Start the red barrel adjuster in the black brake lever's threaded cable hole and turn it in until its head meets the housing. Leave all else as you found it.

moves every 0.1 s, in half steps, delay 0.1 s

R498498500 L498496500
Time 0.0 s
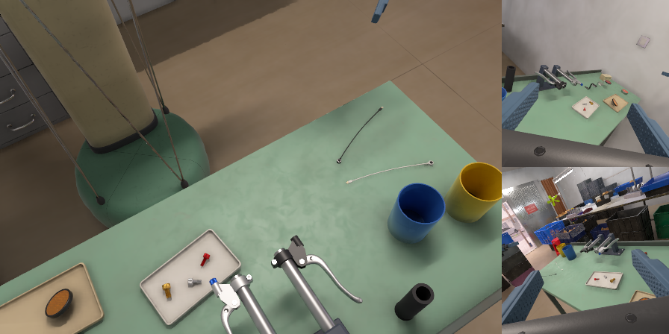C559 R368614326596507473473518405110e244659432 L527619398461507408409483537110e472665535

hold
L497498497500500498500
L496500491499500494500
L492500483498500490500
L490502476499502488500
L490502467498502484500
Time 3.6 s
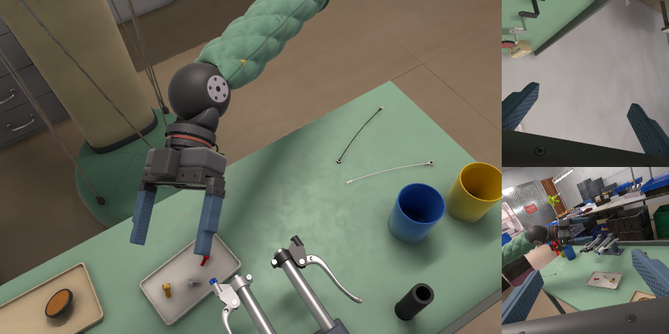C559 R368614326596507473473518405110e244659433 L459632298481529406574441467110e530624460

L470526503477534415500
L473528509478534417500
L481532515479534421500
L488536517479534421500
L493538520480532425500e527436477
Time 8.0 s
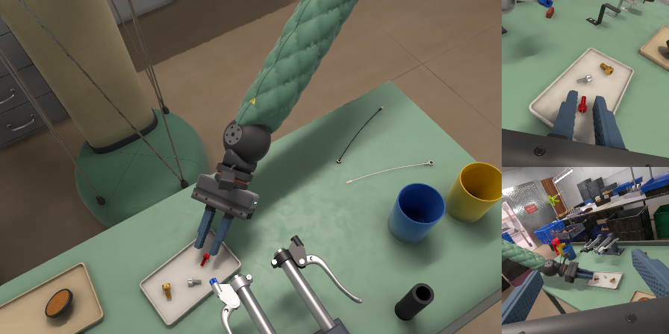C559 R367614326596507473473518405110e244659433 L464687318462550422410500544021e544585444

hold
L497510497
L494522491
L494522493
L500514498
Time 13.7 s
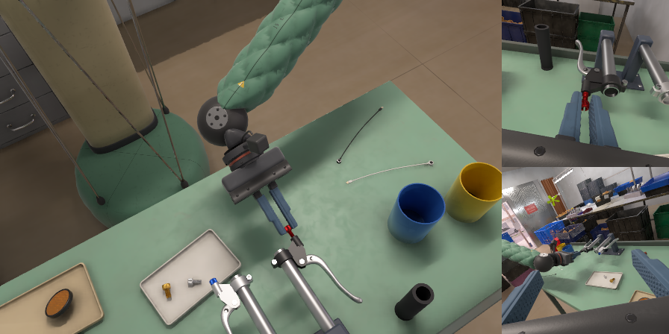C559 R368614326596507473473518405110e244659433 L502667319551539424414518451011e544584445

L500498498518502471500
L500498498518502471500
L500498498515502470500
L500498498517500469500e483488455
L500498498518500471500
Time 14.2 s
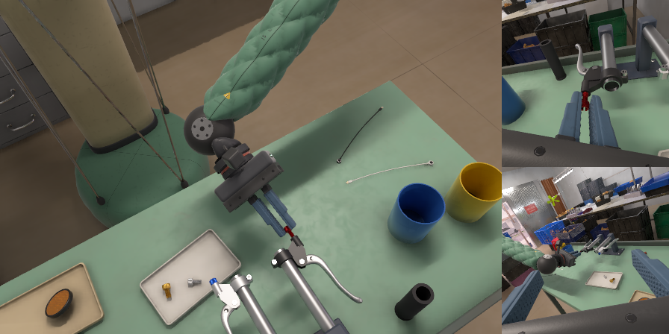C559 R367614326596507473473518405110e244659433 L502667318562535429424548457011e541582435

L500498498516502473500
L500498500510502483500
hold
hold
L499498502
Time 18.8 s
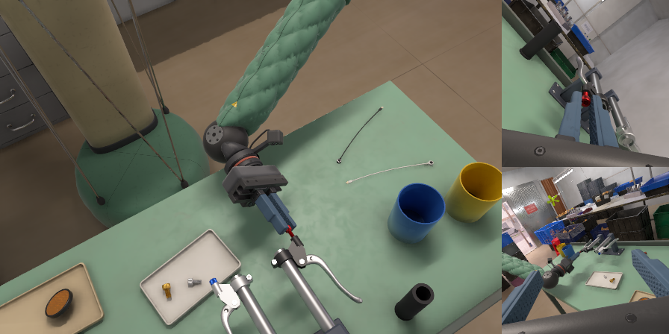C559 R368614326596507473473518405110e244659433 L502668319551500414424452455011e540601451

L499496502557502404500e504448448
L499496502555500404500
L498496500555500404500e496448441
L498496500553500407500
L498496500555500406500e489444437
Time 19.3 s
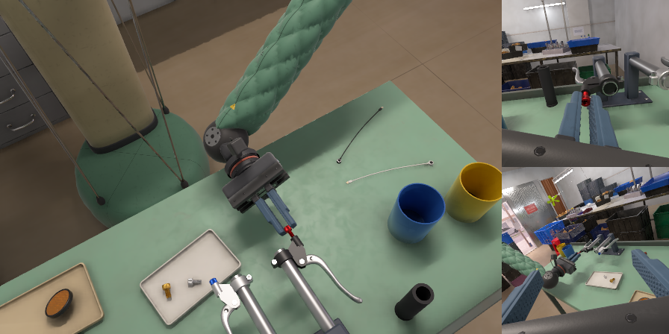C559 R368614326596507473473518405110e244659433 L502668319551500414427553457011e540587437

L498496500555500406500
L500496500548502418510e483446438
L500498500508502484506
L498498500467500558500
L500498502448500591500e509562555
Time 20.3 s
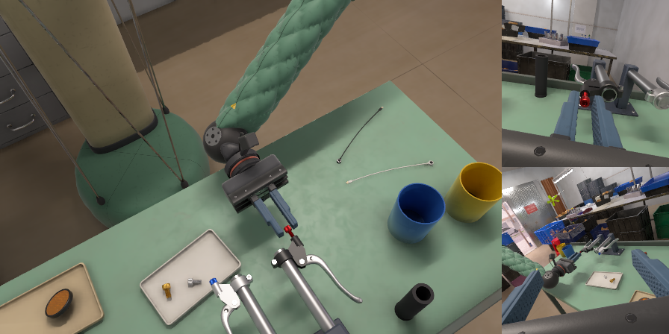C559 R368614326596507473473518405110e244659433 L502668319551501414415488449017e541597447

L500496502443500596500e493548541
R499498504 L499498504443500594500
L499496502443500596500e489548538
L501498504452500582490
L500496502491500513500e496508501
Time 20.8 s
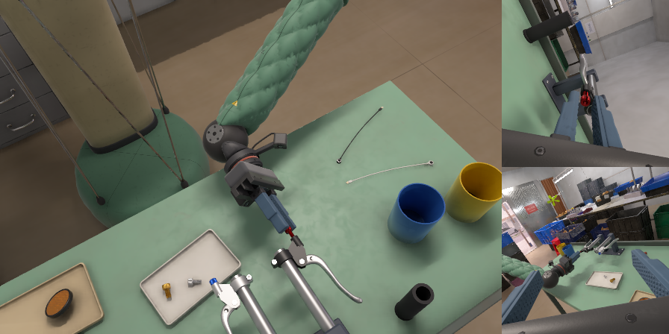C559 R368614326596507473473518405110e244659433 L502668319551501414463410478017e538609458

L499498502531502443500
L500498500552500409500e509454454
L500498500555500404500
L500498500557500404500e504452448
L500498500556500402504e503446444
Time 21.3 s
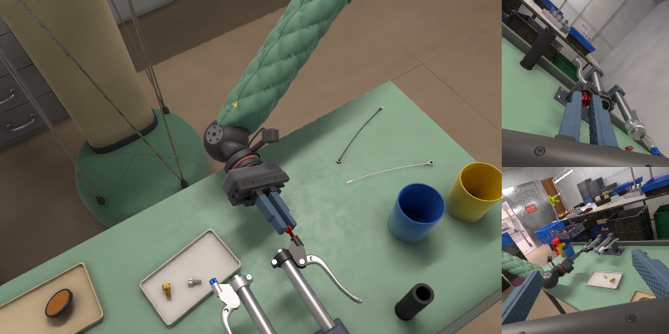C559 R368614326596507473473518405110e244659433 L502668319551500414418471451011e541599449

L500498500556500402500
L500498500557500404500e496448443
L500498500557500406500
L500498500555500406500e491442436
L500498500555502404500
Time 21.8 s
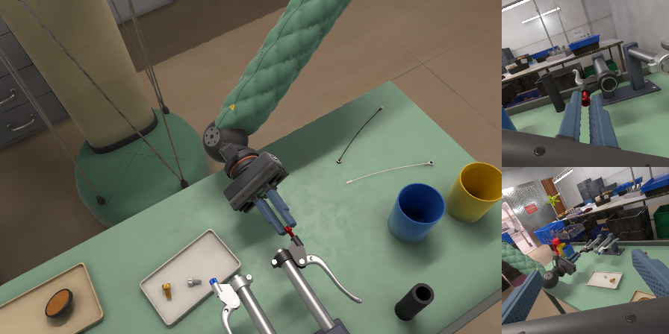C559 R368614326596507473473518405110e244659433 L502668319551500414437568463011e540584434

L500498500549500416510e483448438
L500498500511500485504
L500496500469500557500e508532533
L501498506448500589500
R503496505 L503496505443500596500e508560558
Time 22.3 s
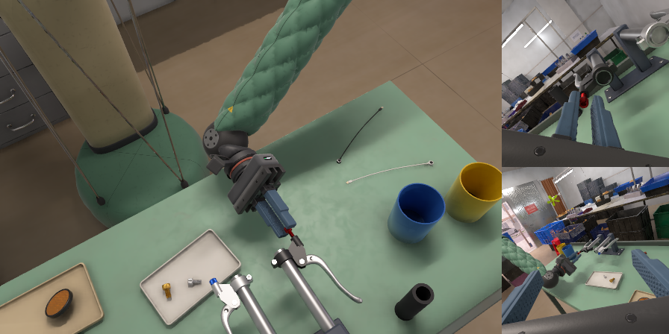C559 R367614326596507473473518405110e244659433 L502668319551500414435565462015e540585435

L501498504443500596500
R500498500 L500498502448500589500e499554546
R498498500 L501498504468500555500
hold
hold
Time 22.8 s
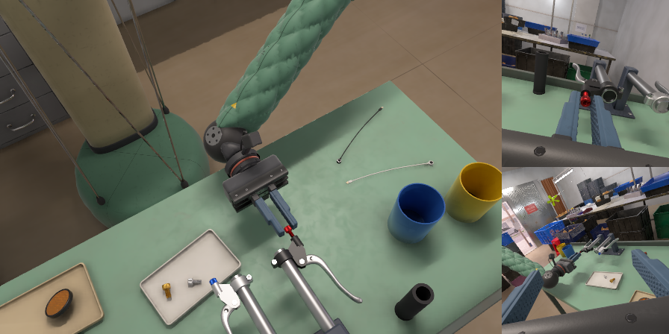C559 R368614326596507473473518405110e244659433 L502668319551501414414500449015e541595445

R499498502
L500498502498500500500
hold
L501502504
L503510503
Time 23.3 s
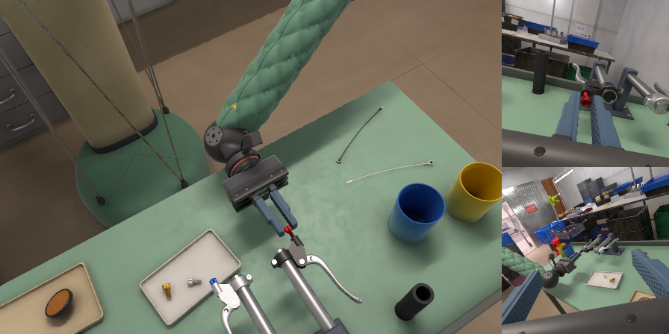C559 R368614326596507473473518405110e244659433 L502668319551500414414500449015e541595445

L500512502
L494506499
L491490498
L494470499
L500466502
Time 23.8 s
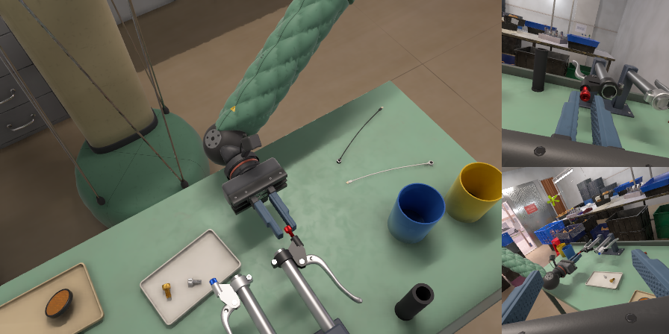C559 R368614326596507473473518405110e244659433 L502668319551500414414500449016e541596445

L505478505e506484501
L508502506
L505524505
L500528500
L493514498
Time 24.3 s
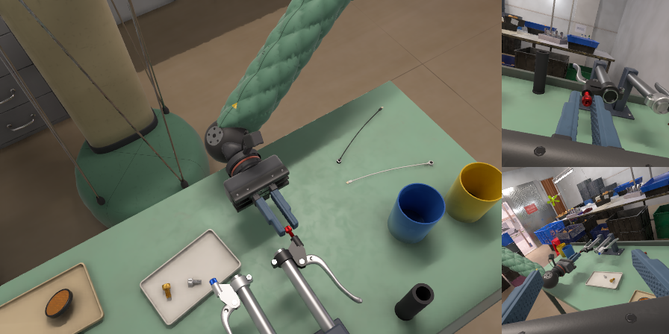C559 R367614326596507473473518405110e244659433 L503670319551500414414500449015e540596445

L491492496
L494468499
L500464502
L506480507e506486501
R499498502 L508502508
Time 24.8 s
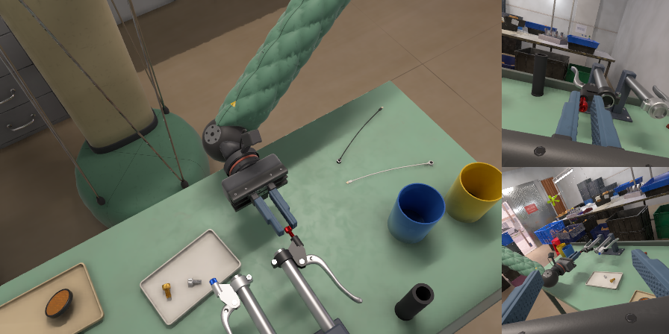C559 R367614326596507473473518405110e244659433 L502666319551500414414500449015e541594446

L507524504
L500528500
L493516496
L491492496
L494470499
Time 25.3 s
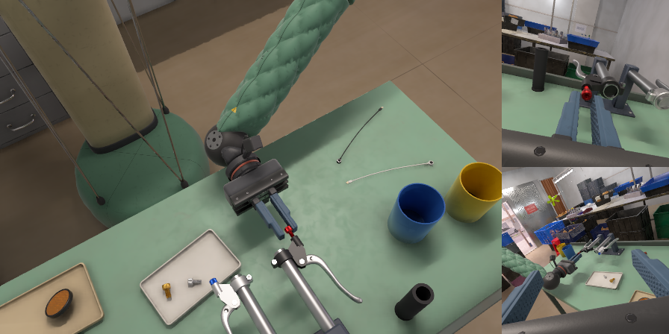C559 R368614326596507474473518405110e244659433 L502670318551500414414500449016e540597445

L499464502
L506478507e506486501
L508502508e501496498
L507524504e492512494
L500530500
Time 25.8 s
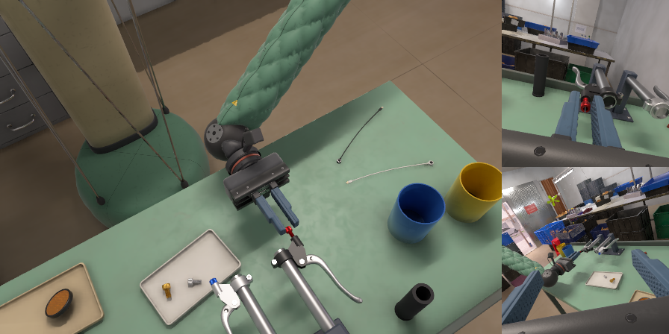C559 R367614326596507473473518405110e244659433 L503668319551500414414500449016e541595445

L493514496
L489492497
L494470499
L499464502
L506478507
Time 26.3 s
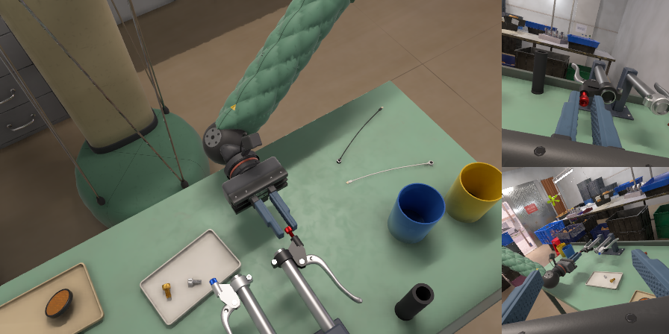C559 R368614326596507473473518405110e244659433 L502666318551500414414500449016e541595445

L510502508
L507524504e494508491
L500528500
L493516496
L489492497
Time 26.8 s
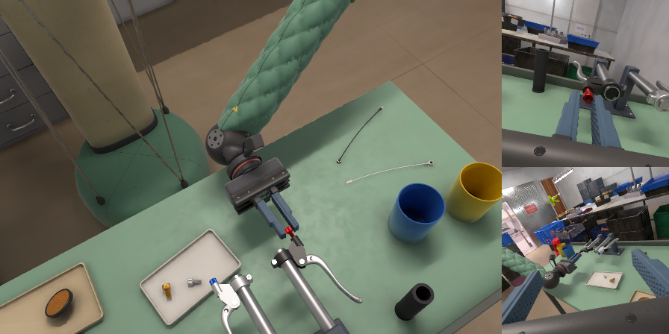C559 R368614326596507473473518405110e244659433 L502670318551500414414500449015e540596444

L492470500
L499464502
L508476506
L510502508
L507526504
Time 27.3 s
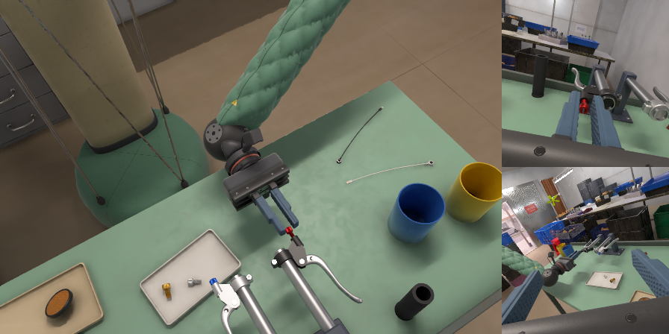C559 R367614326596507473473518405110e244659433 L503666319551500414414500449016e541594446

L500530500e488514484
L493516498
L489492497
L492470500
L499464502
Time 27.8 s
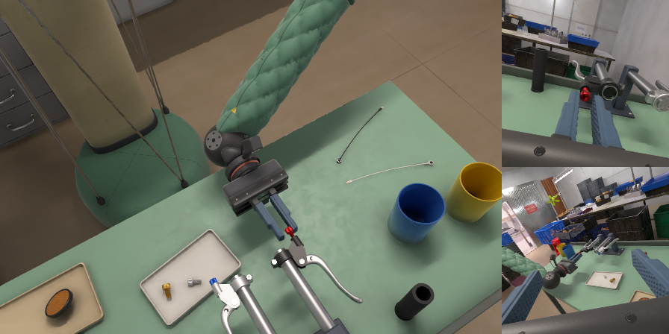C559 R368614326596507474473518405110e244659433 L502668318551500414414500449016e540595445

L508478506
L510502508
L507524504
L500528500
L493516496
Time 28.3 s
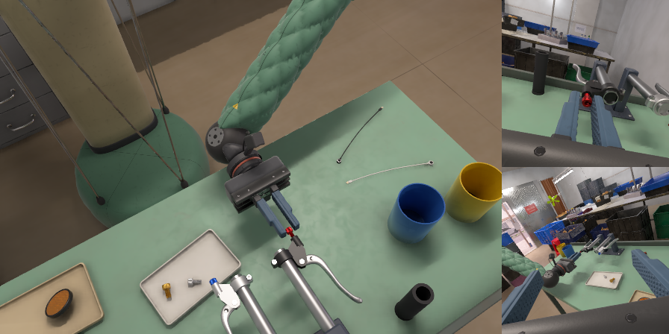C559 R367614326596507473473518405110e244659433 L503670319551500414414500449015e540596445

L489492497e494498485
L494468499e504482491
L499464502
L506480507
L510502508
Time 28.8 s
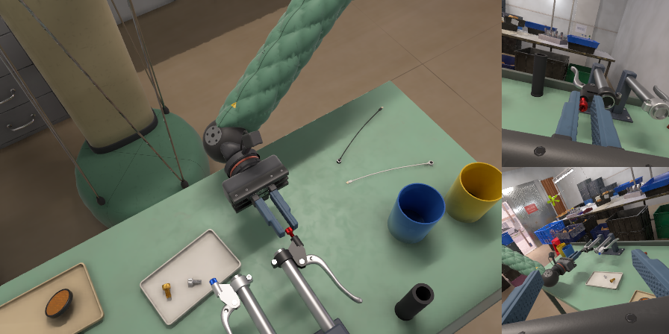C559 R368614326596507473473518405110e244659433 L503666318551500414414500449015e541594445

L507524504
L500528500
L493514496
L489492497
L492470500
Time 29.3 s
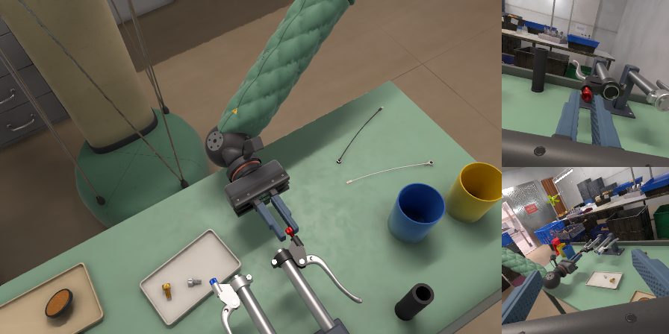C559 R368614326596507474473518405110e244659433 L502670318551500414414500449016e540597444

L499466502
L508478506e506484501
L510502508
L507524504
L500530500
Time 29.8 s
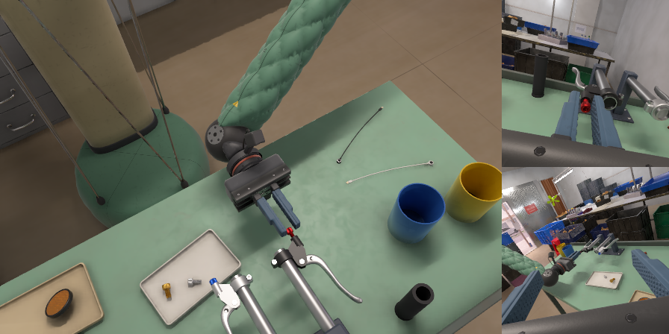C559 R367614326596507473473518405110e244659433 L503668318551500414414500449016e541595445

L493514496
L491496498
R499496504 L499484502
L501480504
L501488504
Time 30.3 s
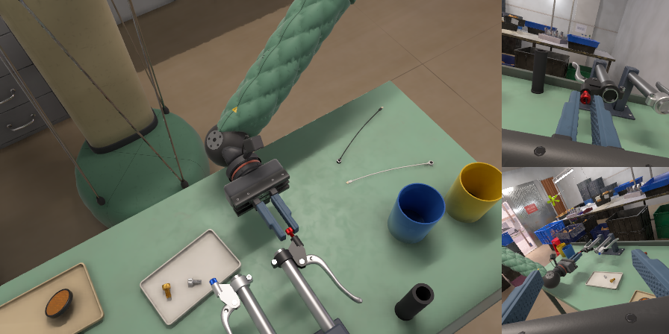C559 R368614326596507473473518405110e244659433 L503668318551500414414500449015e540596445

hold
hold
hold
hold
hold
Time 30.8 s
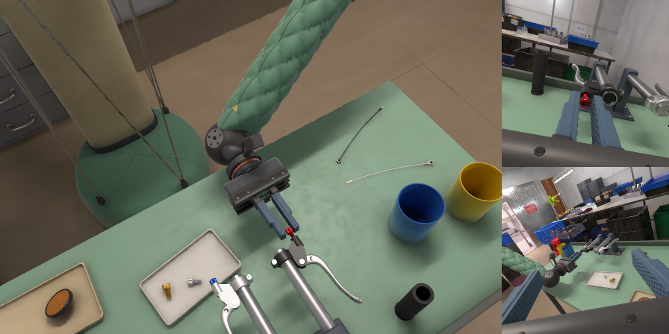C559 R368614326596507473473518405110e244659433 L503668318551500414414500449015e540596445

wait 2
L504506507
L506514509
L499512502
L491500498e494500483
L491478498
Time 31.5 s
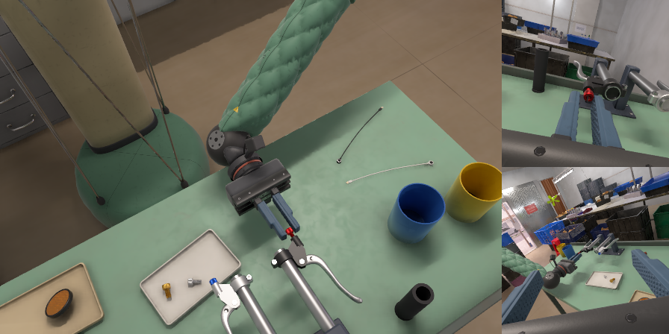C559 R367614326596507473473518405110e244659433 L503671318551500414414500449015e540596444

L498464499
L505472505
L510488508
L508514508
L505530503
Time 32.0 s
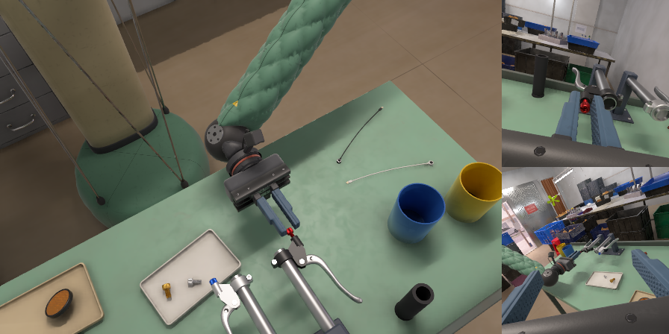C559 R367614326596507473473518405110e244659433 L503666319551500414414500449016e541595446

L498524499
L491506496
L491482498e499490488
L497466503
L503470505
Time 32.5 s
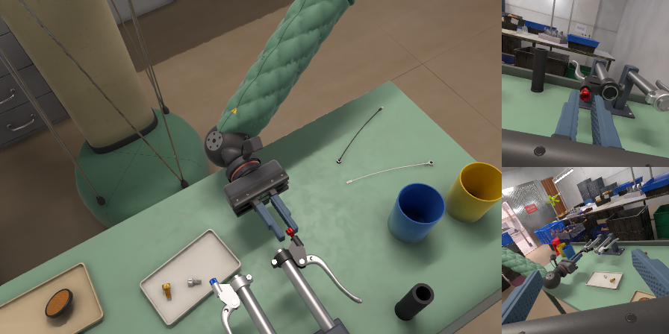C559 R368614326596507474473518405110e244659433 L502668318551500414414500449016e541595445

L510488508
L510514506
L505530503
L498524499
L491506496
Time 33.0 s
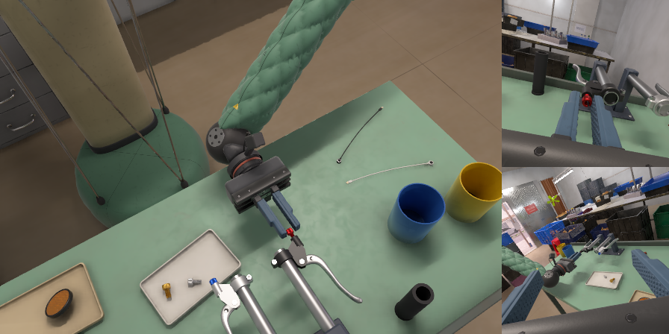C559 R367614326596507473473518405110e244659433 L503670318551500414414500449016e540596445

L491482498
L499466502
L503470505e508480500
L510490508
L510514506
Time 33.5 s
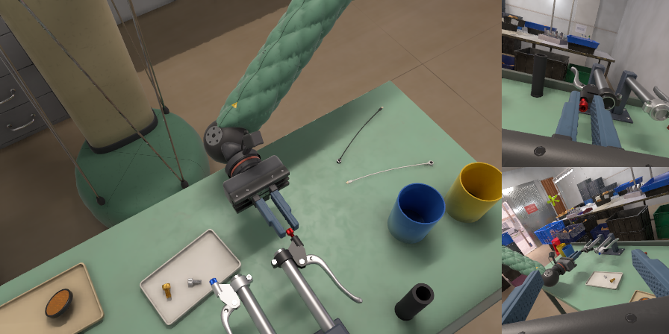C559 R367614326596507473473518405110e244659433 L503666318551500414414500449015e542594445

L505530503
L498524499
L491506496
L491482498
L497464503
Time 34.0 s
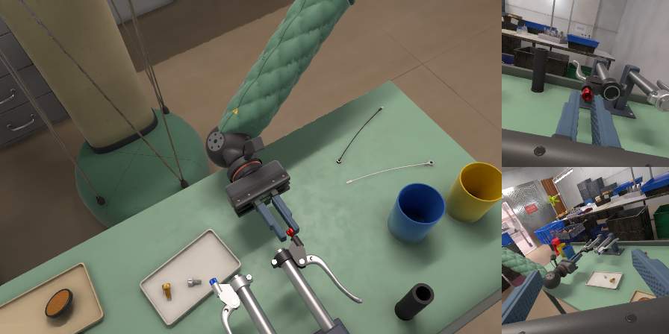C559 R368614326596507474473518405110e244659433 L503670318551500414414500449016e540596445

L503470505
L510492508
L510514508e497502495
L505530503
L498524499
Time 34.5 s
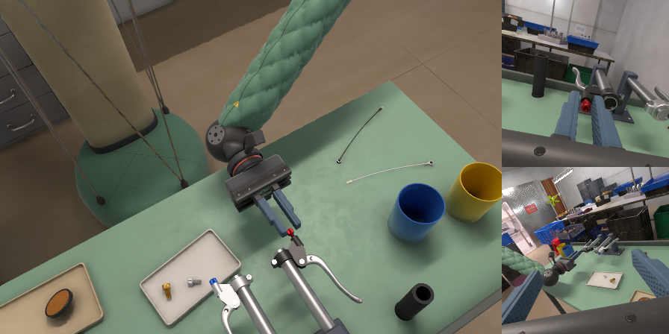C559 R367614326596507473473518405110e244659433 L503668318550500414414500450016e541595445

L491506496
L491480498
L498464500
L505470505
L511490510
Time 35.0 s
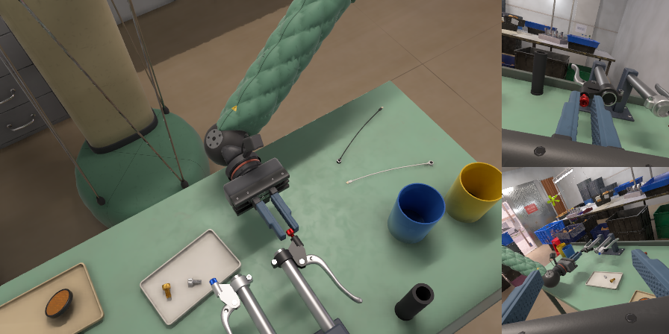C559 R368614326596507473473518405110e244659433 L503666317551500414414500449015e541594445

L508514508
L503530503e488514486
L498526499
L491508496
L491482498
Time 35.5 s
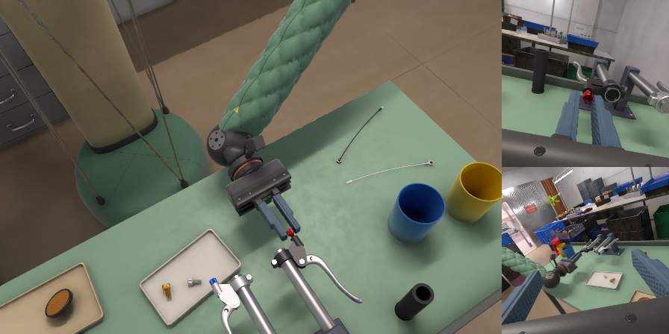C559 R368614326596507474473518405110e244659433 L503670318551500414414500449015e540596444

L498464500
L505468505
L511490510
L510516508
L505530503
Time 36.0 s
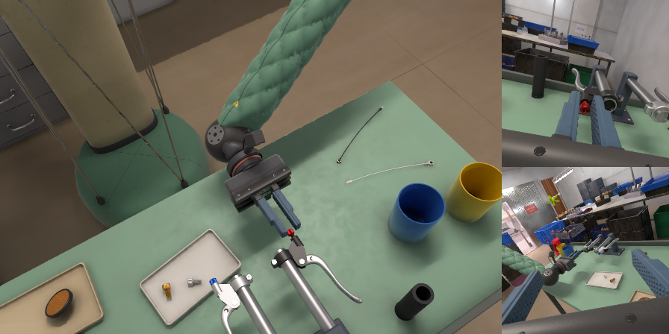C559 R367614326596507473473518405110e244659434 L504666318551500414414500449017e541595446

L498524499e490510484
L491508496
L491480498
L497464503
L503470505
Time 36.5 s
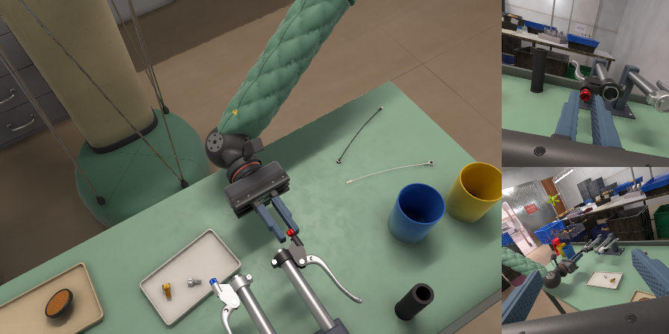C559 R368614326596507474473518405110e244659433 L503668317551500414414500449015e541595445

L510490508
L510514508
L505530503
L498526499
L491506496
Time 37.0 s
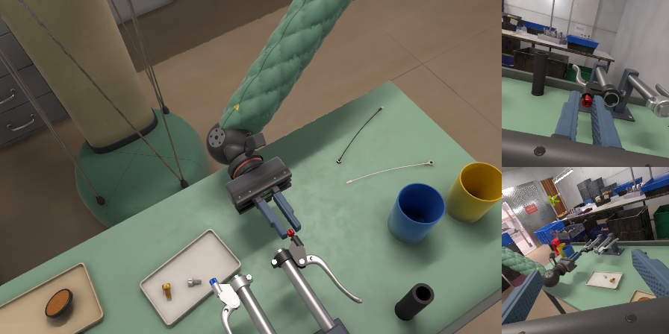C559 R367614326596507473473518405110e244659433 L503670318550500414414500450016e540597445

L493480498e499490488
L498466500
L503472505
L511490510
L510514508
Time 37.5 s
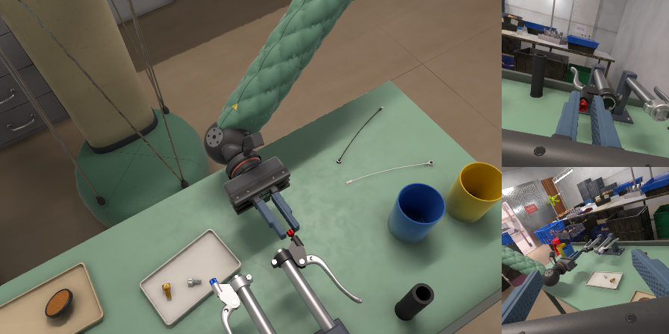C559 R367614326596507473473518405110e244659433 L503666318551500414414500449015e541594446

L505530503
L498526499
L493506496
L496490499
L501482506
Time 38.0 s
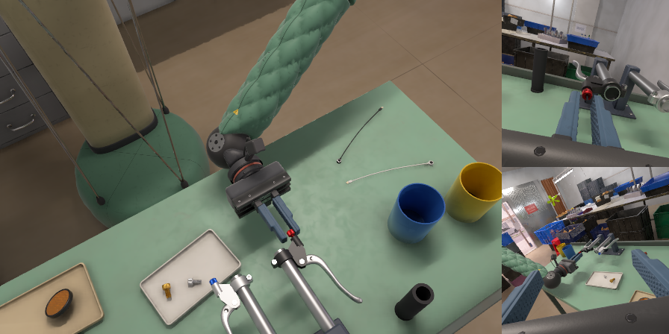C559 R368614326596507474473518405110e244659433 L503670317551500414414500449015e540597445

L501484506
hold
L500498502
Le498496490
hold
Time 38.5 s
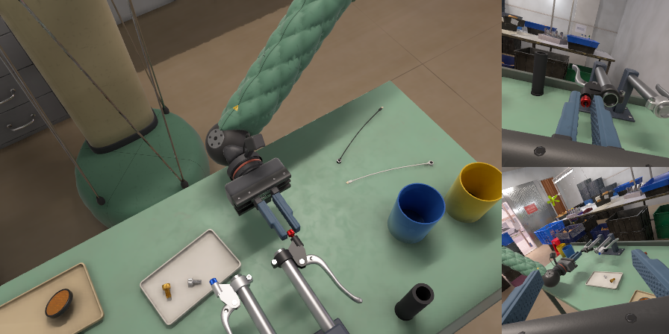C559 R367614326596507473473518405110e244659433 L503668318551500414414500449015e541595445

hold
L503504503
L503512505
L499510502
L491500498
